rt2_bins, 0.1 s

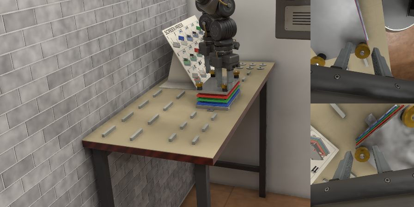R 490 -90 97, 0 0 -100, -95 30 0, 42. L 361 59 98, 0 0 -100, -94 33 0, 42. Base. Camera -280 1343 569, 57 -75 -35, -81 -58 -9

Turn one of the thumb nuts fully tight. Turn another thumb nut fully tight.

0 128 128 131 128 128 153 158 128 128 131 128 128 152 157 128 128 128
